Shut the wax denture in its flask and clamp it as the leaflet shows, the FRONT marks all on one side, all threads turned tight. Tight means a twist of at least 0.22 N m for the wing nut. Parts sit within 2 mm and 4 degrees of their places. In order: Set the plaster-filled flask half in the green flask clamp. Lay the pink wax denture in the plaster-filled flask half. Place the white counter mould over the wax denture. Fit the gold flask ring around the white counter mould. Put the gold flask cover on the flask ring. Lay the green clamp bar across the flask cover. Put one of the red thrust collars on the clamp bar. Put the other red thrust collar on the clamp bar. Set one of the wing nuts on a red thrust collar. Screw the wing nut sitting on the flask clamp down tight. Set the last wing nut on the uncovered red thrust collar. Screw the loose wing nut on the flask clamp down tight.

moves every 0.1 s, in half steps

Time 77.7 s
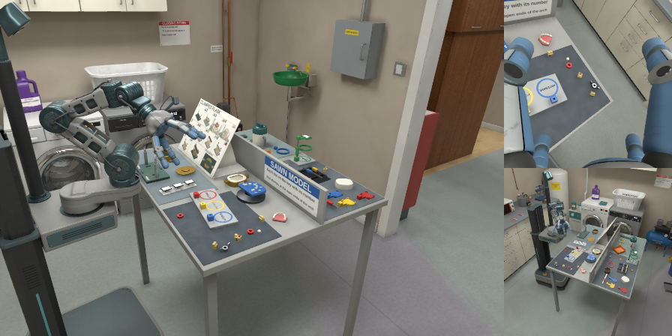C525 R448618533572563471446524419160t500407658i593500658m500593658r407500658e335599554

Rt500501500i499500500m500499500r501500500
R499502515498492506500t500512500i488500500m500488500r512500500
R498504537495480515500
R496506558499464523500t500511499i489500499m500489499r511500499
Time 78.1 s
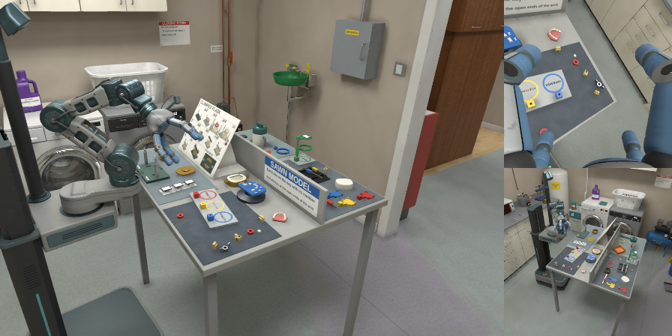C525 R447619538570568476453519414146t500418658i583500658m500583658r417500658e336598554

R494508570504452527500t500510499i490500499m500490499r510500499
R492510577505446525500t500511500i489500500m500489500r511500500
R490512587500440519500t500513500i488500500m500488500r512500500
R489512599492438510500t500513500i488500500m500488500r512500500
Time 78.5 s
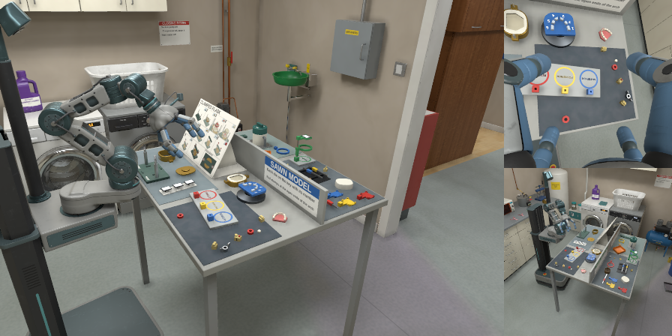C525 R445621556562578503488513402119t500432657i570500658m500570658r430500658e340597542

R485514604486438504500t500511500i488500500m500488500r512500500
R480514613482438498500t500505500i495500500m500495500r505500500
R476514612480440496500t500503500i495500500m500495500r505500500
R469514608481440494500t500504500i495500500m500495500r505500500
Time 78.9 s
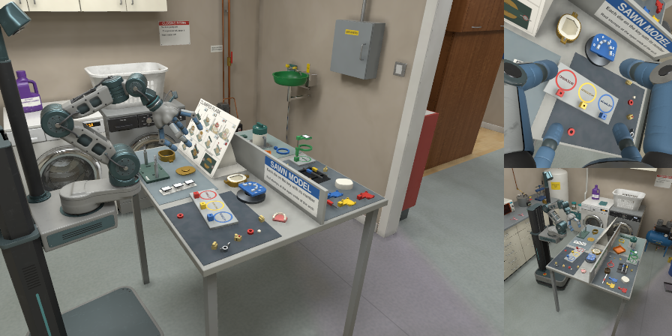C525 R441624579558579519531499405103t500440657i562500658m500562658r438500658e342597538

R463516606482440492500t500511499i484500499m500484499r516500499
R456516603482440492500t500505500i493500500m500493500r507500500
R451516600482440490500t500497500i502500500m500502500r498500500
R447518596483438488500
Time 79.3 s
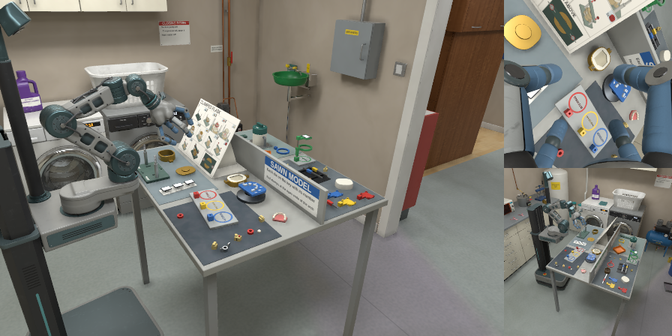C525 R431628601553579532568483428093t500444657i555500657m500555657r445500658e343598538

R442520595481438487500
R439520591482438486500
R439522590482436484500
R447524590482436484500
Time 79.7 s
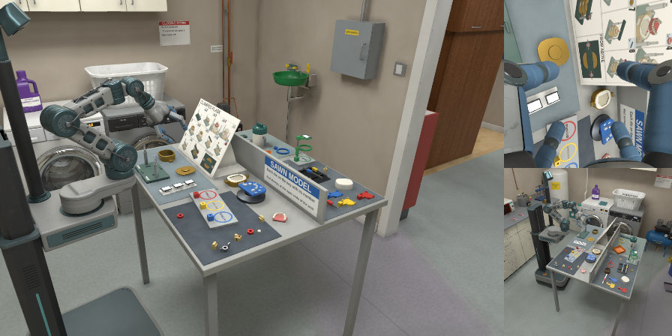C525 R419632621544579543589467469099t500441657i559500657m500559657r441500658e345598538

R458526596481438481500
R464528604482440479500
R466530605482440477500
R467534601485442476500
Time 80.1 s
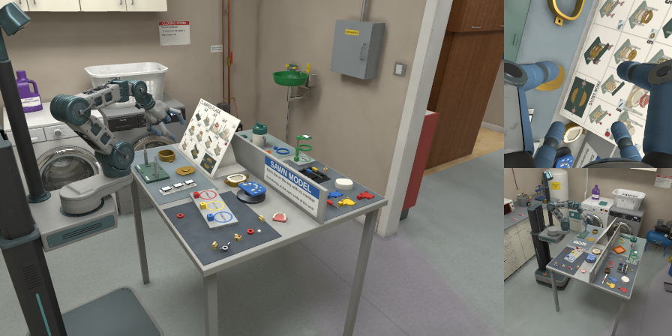C525 R411638642536579549586452515099t500441657i559500657m500559657r441500657e352590546

R468540599488444473500
R473544582493452477500
R482546555499466483500
R491534527503482490500
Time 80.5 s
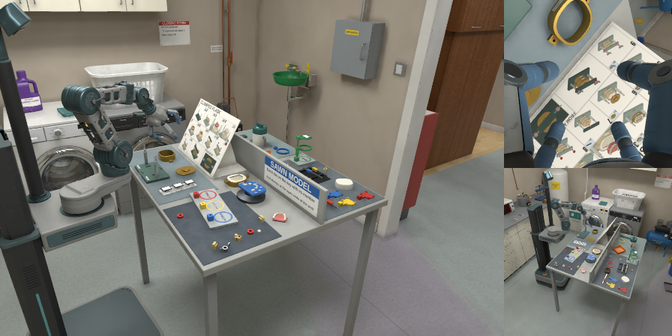C525 R406647657532577555571442541099t500441657i559500657m500559657r441500657e357584556

hold
hold
hold
hold
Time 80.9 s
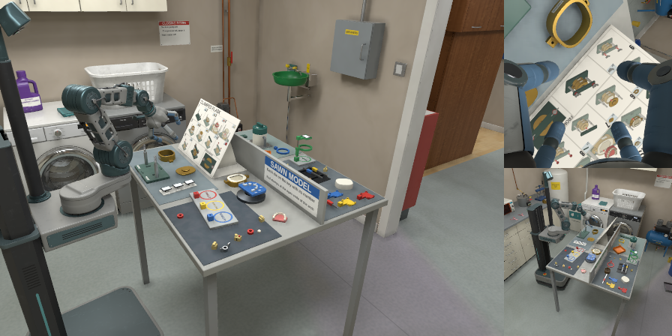C525 R405648658531576557568440542099t500441657i559500657m500559657r441500657e358584556

hold
hold
B500500498
B500500494
B500500487
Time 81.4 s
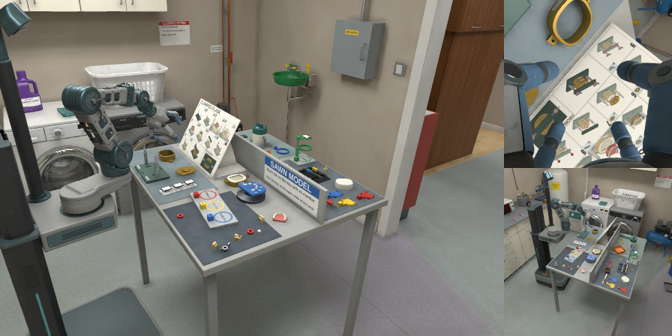C525 R406648657532576557569440541099t500441657i559500657m500559657r441500657e358584556

B500500480
R503500499 B500500474
B500500468
B500500462
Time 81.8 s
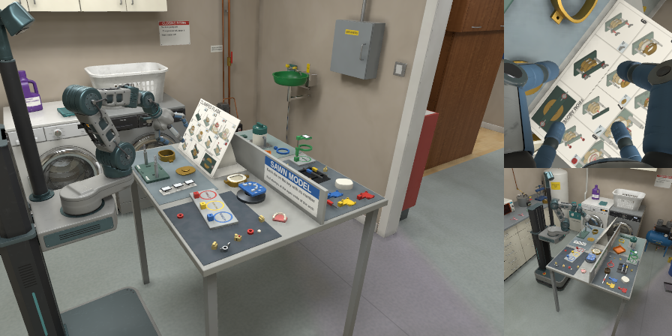C525 R417648650537576554572440535099t500441657i559500657m500559657r441500657e359584554

B500500457
B500500452
B500500447
R502500498 B500500442
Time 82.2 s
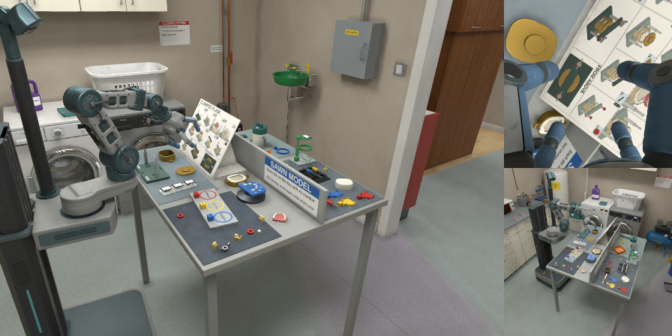C525 R431648639543576548576440525099t500441657i559500657m500559657r441500657e361584550

B500500438
B500500434
B500500430
B500500426
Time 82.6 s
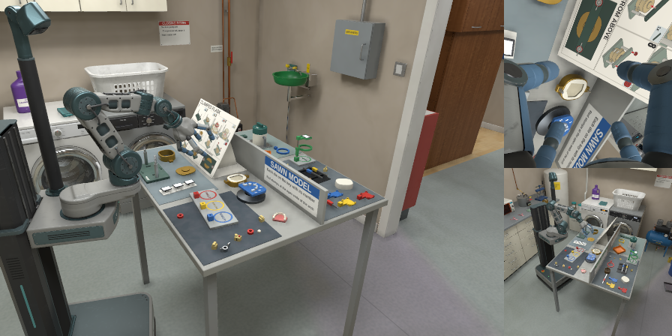C525 R449648617552576539580440510099t500441657i559500657m500559657r441500657e363584544

B500500423
B500500420
B500500418
B500500417
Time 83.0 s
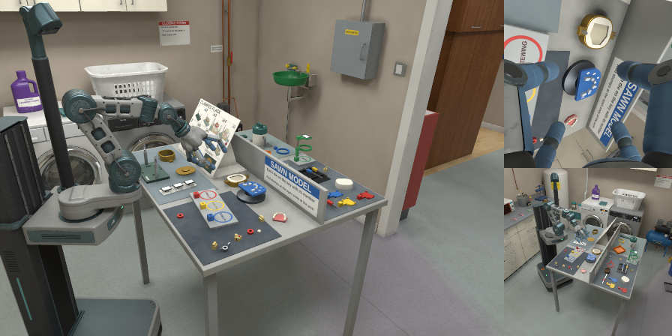C525 R466648582561576523579440488099t500441657i559500657m500559657r441500657e364584536

B500500416
B500500415
B500500414
B500500415
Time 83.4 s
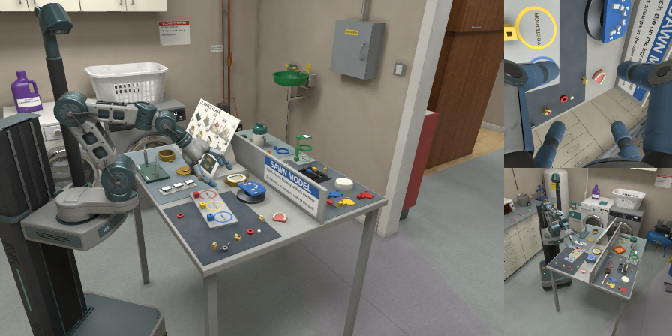C525 R473648546565576507574440468099t500441657i559500657m500559657r441500657e363584528

B500500416
B500500417
B500500419
B500500421
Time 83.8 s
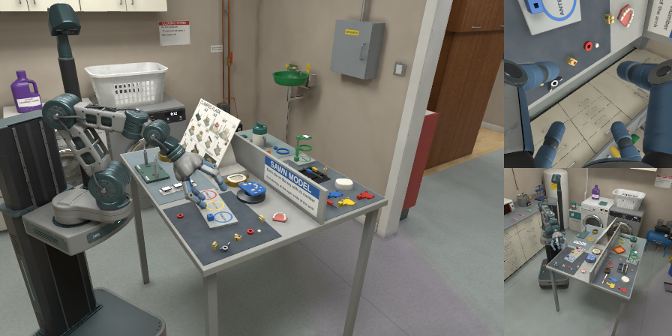C525 R472648515565576493565440452099t500441657i559500657m500559657r441500657e359584521

B500500424
B500500427
B500500431
B500500435
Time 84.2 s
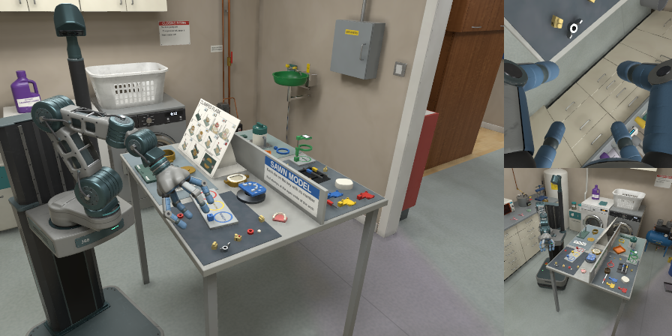C525 R462648481561576477551440438099t500441657i559500657m500559657r441500657e355584515

B500500439
B500500444
B500500449
B500500454
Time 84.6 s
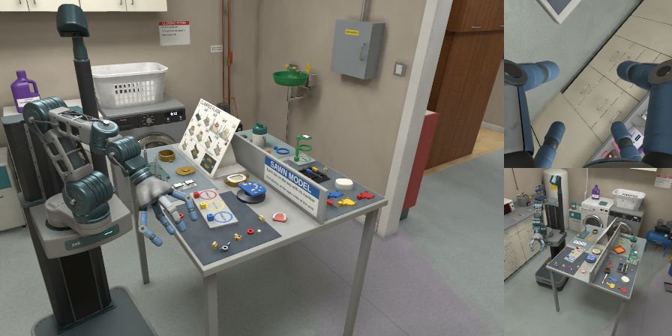C525 R451648460556576467540440430099t500441657i559500657m500559657r441500657e351584511

B500500459
R501500502 B500500465
B500500471
B500500477
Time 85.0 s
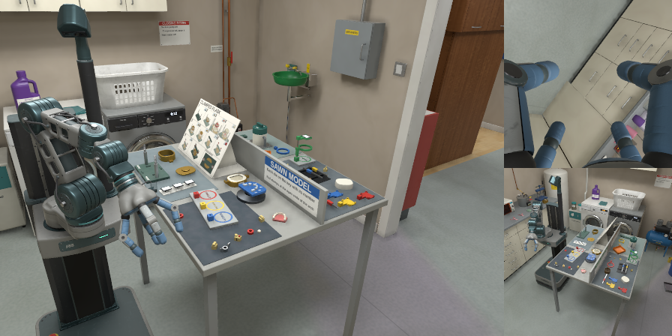C525 R443648449552576462532440427099t500441657i559500657m500559657r441500657e348584510

B500500483
B500500489
hold
B501500504
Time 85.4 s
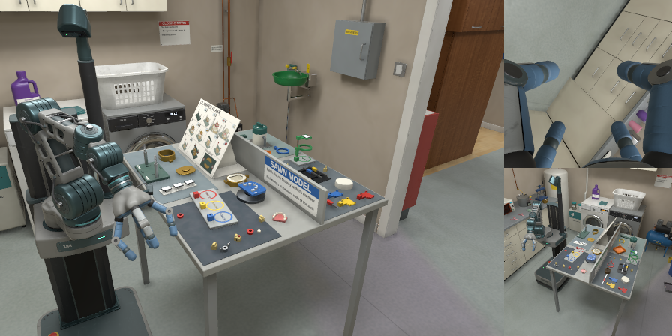C525 R440648446551576460530440426099t500441657i559500657m500559657r441500657e347584509

B504500515
R502500500 B507500527
B510500538
R502500502 B513500548
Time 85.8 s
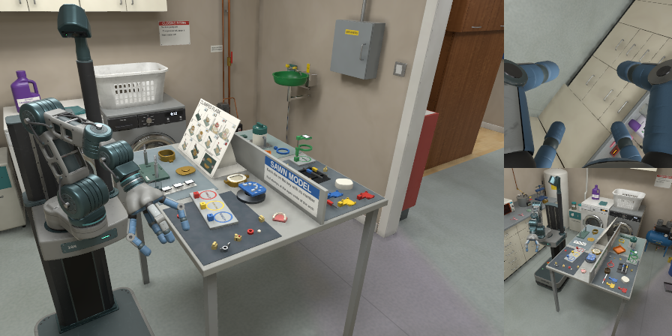C525 R450648453555576465537440429099t500441657i559500657m500559657r441500657e350584508

B515500556
B517501563
R501500503 B519501569
B520501574
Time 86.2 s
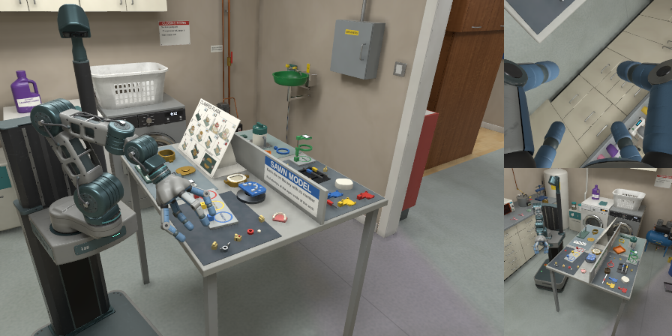C525 R469649471560576476550440437099t500441657i559500657m500559657r441500657e360584506

B521501577
B522501580
B522502580
B521502579
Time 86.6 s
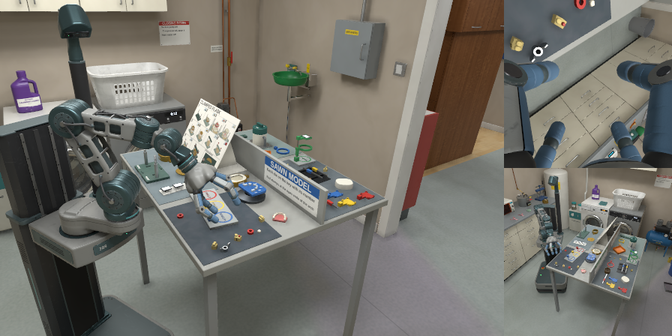C525 R486649498564576491564440451099t500441657i559500657m500559657r441500657e372584505

B520501574
B519501568
B518501563
B516501557
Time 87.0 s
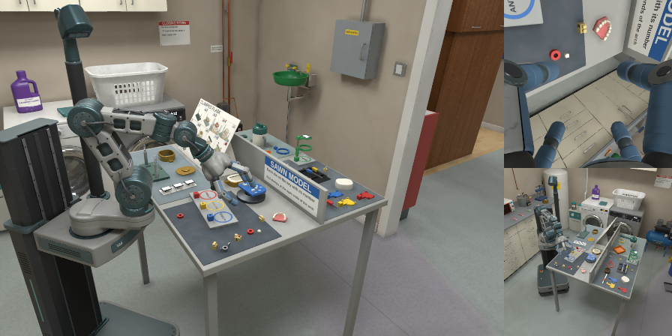C525 R496649524565576504572440465099t500441657i559500657m500559657r441500657e383584508

B513501547
R499500498 B510501536
B507500525
R501500497 B504500515
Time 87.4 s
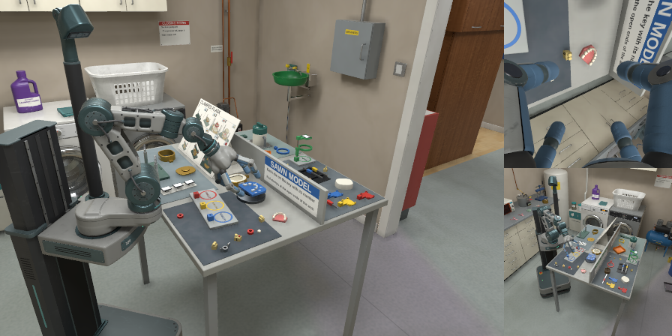C525 R498649537564576511575440472099t500441657i559500657m500559657r441500657e388584510

R499498496
hold
hold
hold
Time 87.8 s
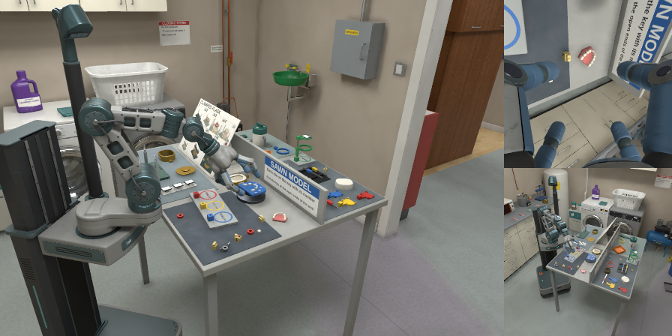C525 R498648537564576511575440473099t500441657i559500657m500559657r441500657e389584510

hold
E509500
E529499
E557499
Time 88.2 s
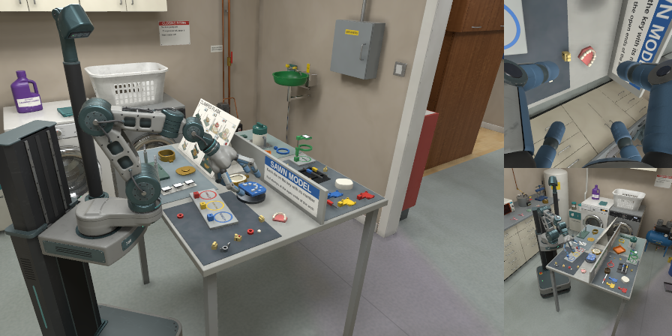C525 R498648537564576511575440473099t500441657i559500657m500559657r441500657e389584510

E588498
E616497
E638497
E653496
